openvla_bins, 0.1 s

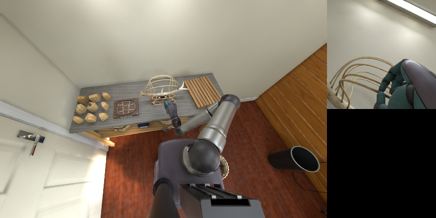R 9 -45 849, -41 -53 74, -7 -80 -60, 0, tips 18 37 106, 19 52 108, 7 44 67, -10 41 60, -22 40 54. Base. Head 0 60. Camera 866, 0 -50 -87

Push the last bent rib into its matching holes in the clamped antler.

128 128 130 131 126 127 0 128 128 128 128 128 128 128 128 128 128 128 128 128 128 128 128 128 128 128 128
